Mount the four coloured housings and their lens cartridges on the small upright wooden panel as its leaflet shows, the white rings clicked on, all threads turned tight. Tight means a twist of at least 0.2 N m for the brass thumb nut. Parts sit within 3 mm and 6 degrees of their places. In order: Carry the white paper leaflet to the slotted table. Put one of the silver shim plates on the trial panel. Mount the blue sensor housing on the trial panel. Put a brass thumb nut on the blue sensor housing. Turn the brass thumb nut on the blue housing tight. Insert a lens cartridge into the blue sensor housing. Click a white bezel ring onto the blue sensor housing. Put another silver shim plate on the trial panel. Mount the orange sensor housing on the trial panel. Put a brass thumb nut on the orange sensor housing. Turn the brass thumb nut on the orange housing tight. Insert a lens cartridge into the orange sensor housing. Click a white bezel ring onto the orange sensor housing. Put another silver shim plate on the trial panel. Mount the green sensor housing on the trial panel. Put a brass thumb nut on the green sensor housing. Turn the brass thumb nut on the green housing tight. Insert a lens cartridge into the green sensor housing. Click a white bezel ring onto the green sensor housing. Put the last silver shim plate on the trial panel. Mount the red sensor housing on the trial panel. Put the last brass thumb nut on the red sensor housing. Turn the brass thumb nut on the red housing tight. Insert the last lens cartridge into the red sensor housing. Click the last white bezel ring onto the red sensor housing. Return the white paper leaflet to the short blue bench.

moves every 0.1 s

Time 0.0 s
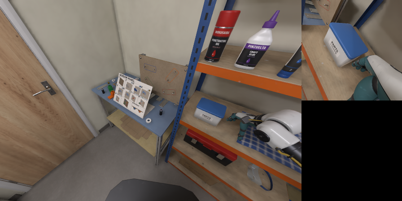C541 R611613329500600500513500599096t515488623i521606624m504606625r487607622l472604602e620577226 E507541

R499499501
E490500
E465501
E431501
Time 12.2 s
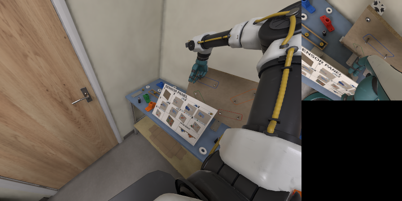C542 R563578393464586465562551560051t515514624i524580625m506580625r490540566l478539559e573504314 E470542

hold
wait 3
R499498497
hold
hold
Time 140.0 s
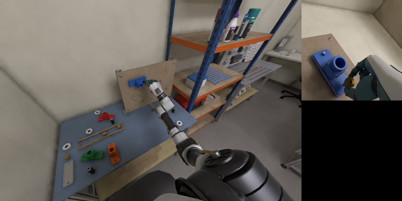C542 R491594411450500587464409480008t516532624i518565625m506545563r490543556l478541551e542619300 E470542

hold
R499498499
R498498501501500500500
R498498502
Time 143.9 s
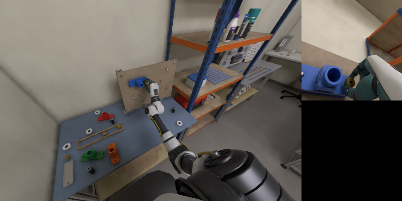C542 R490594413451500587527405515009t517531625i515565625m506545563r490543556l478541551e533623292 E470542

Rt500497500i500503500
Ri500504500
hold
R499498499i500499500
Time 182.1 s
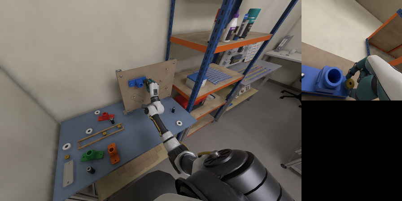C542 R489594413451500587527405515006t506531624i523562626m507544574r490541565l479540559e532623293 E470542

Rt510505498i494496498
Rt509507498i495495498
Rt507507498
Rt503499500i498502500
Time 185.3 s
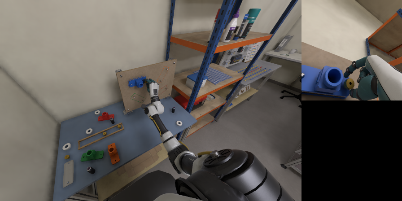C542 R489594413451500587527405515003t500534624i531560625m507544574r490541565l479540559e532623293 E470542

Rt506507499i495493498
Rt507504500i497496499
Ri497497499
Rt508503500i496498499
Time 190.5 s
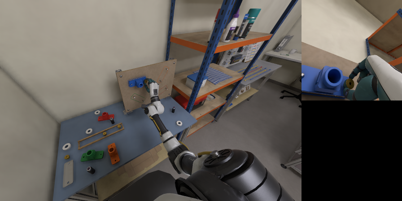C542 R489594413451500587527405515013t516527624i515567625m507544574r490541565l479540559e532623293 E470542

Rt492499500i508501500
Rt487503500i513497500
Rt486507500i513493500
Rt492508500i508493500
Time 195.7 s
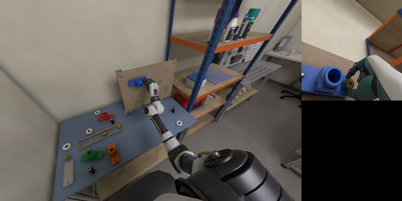C542 R489594413451500587527405515007t507531624i523562626m507544574r490541565l479540559e532623293 E470542

Rt510506498i494496498
Rt509507498i495495498
hold
Rt502498500i498502500
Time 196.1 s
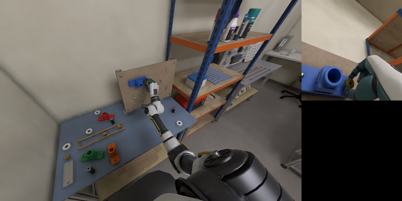C542 R489594413451500587527405515010t515529624i516564625m507544574r490541565l479540559e532623293 E470542

Rt501495500i499505500
Rt499496500i501505500
Rt494498500i507502500
Rt488503500i512498500
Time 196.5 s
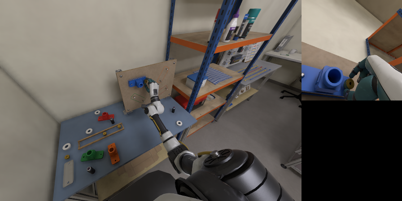C542 R489594413451500587527405515016t513525624i518569625m507544574r490541565l479540559e532623293 E470542

Rt486506500i514494500
Rt490508500i509493500
Rt497508500i502493500
Rt504508499i497492499
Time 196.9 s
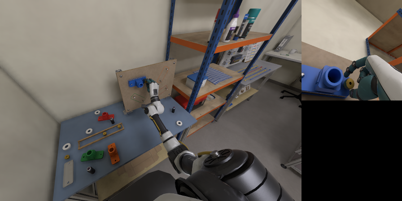C542 R489594413451500587527405515005t499533625i531562626m507544574r490541565l479540559e532623293 E470542

Rt507508499i495492498
Rt507505500i496495499
Rt506504500
Rt507503499i496497499
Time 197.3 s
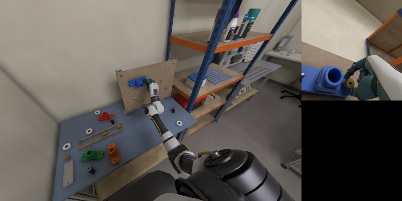C542 R489594413451500587527405515002t502534625i527559626m507544574r490541565l479540559e532623293 E470542

Rt508503499i495498499
Rt510504498i494498498
Rt510505498i494497498
Rt510505498i494496498
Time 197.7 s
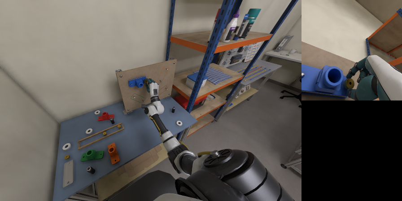C542 R489594413451500587527405515008t508530624i522563626m507544574r490541565l479540559e532623293 E470542

Rt509506498i495495498
Rt508507498
Rt504499500i498501500
Rt502496500i499504500
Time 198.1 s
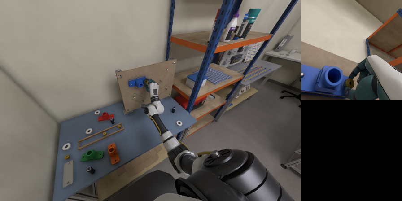C542 R489594413451500587527405515010t515529624i516565625m507544574r490541565l479540559e532623293 E470542

Rt501496500i500505500
Rt496497500i504503500
Rt490501500i510500500
Rt485505500i513495500
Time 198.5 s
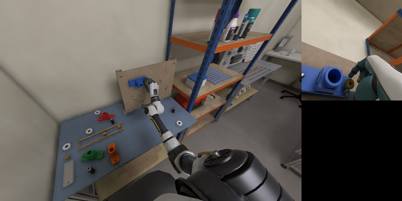C542 R489594413451500587527405515016t511525624i520569626m507544574r490541565l479540559e532623293 E470542

Rt487507500i511493500
Rt494508500i505493500
Rt502508499i499492499
Rt506509499i495492498
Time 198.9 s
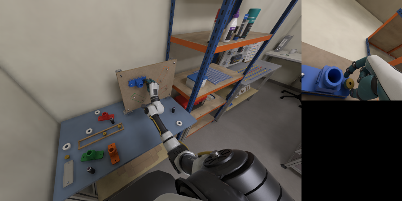C542 R489594413451500587527405515003t500534624i530560625m507544574r490541565l479540559e532623293 E470542

Rt507505500
hold
Rt507504500i497497499
Rt508504499i495498499
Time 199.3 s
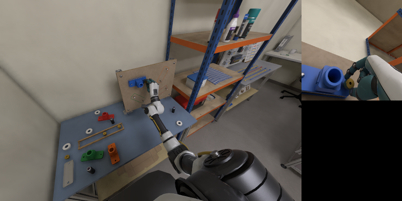C542 R489594413451500587527405515002t502534624i527559625m507544574r490541565l479540559e532623293 E470542

Rt509503499i494498499
Rt510504498i494497498
Rt510505498i494496498
Rt510506498i495495498
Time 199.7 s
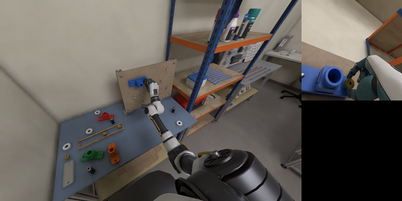C542 R489594413451500587527405515008t509530624i521563625m507544574r490541565l479540559e532623293 E470542

Rt509507498i496494498
Rt505500500i497501500
Rt503497500i498503500
Rt502496500i499505500
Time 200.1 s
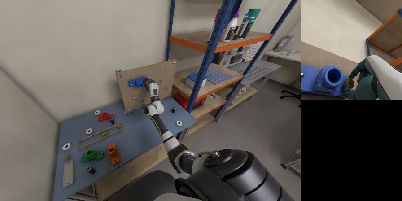C542 R489594413451500587527405515012t515528624i516566626m507544574r490541565l479540559e532623293 E470542

Rt499497500i502504500
Rt492499500i508501500
Rt486503500i512497500
Rt485507500i513493500
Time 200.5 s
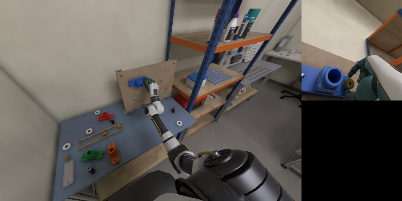C542 R489594413451500587527405515016t511525624i521569626m507544574r490541565l479540559e532623293 E470542

Rt491508500i508493500
Rt499508499i501493499
Rt505508499i496492499
Rt507508499i495492498
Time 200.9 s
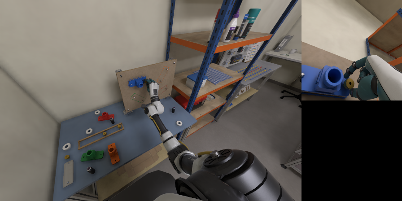C542 R489594413451500587527405515002t501535624i529559625m507544574r490541565l479540559e532623293 E470542

Rt507504500i497495499
Ri497496499
Rt508503500i496497499
Rt509503499i495498498
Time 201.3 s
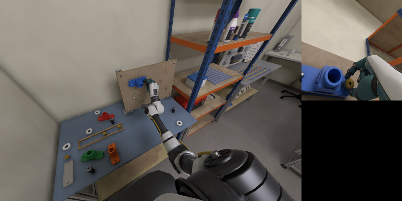C542 R489594413451500587527405515004t503533624i526560626m507544574r490541565l479540559e532623293 E470542

Rt510503499i494498498
Rt510504498i493497498
Rt510505499i493496499
Rt509506498
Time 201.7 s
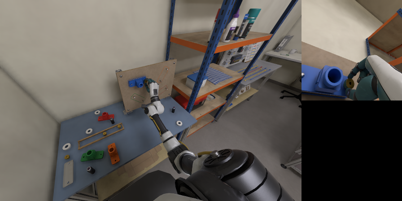C542 R489594413451500587527405515009t511529624i518564626m507544574r490541565l479540559e532623293 E470542

Ri497494498
Rt503499500i498502500
Rt502496500i499505500
R499498498t501496500i501505500
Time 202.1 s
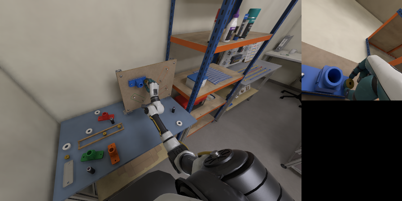C542 R489594413451500587527405515014t515527624i515567626m507544574r490541565l479540559e532623293 E470542

Rt495498500i505502500
Rt489501500i511498500
Rt485506500i513494500
Rt489508500i510493500
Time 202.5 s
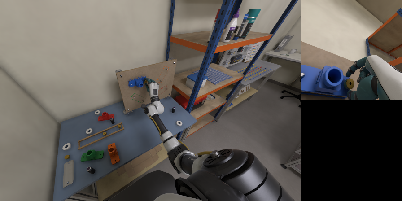C542 R489594413451500587527405515011t502529625i528565626m507544574r490541565l479540559e532623293 E470542

Rt496508499i504493499
Rt503508499i498492499
Rt506508499i495492498
Rt507505500i496495499
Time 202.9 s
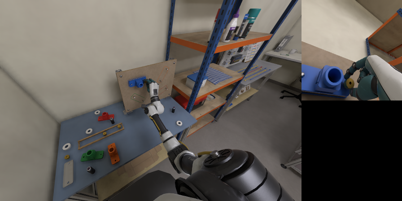C542 R489594413451500587527405515001t501535624i528558625m507544574r490541565l479540559e532623293 E470542

hold
Rt506504500
hold
Rt506504500i497496499
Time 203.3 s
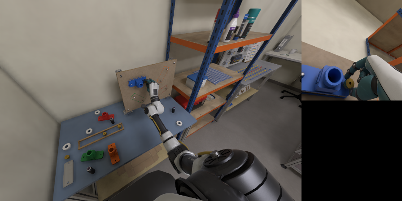C542 R489594413451500587527405515002t502534624i528559625m507544574r490541565l479540559e532623293 E470542

hold
Rt507504499i497497498
Ri497496498
hold
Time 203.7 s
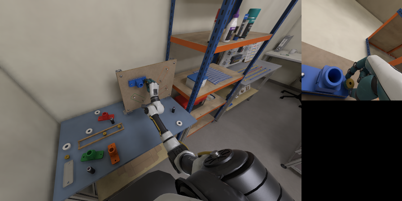C542 R489594413451500587527405515005t504533624i525561625m507544574r490541565l479540559e532623293 E470542

Rt501500500i500501500
Rt499498500i502503500
Rt498497500i503504500
Rt498498500i503503500
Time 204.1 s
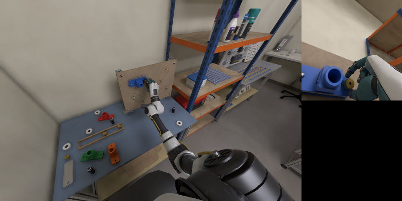C542 R489594413451500587527405515009t503530624i528564625m507544574r490541565l479540559e532623293 E470542

Rt497500500i503500500
Rt496502500i503498500
Rt497503500i503497500
Rt500504500i501497500
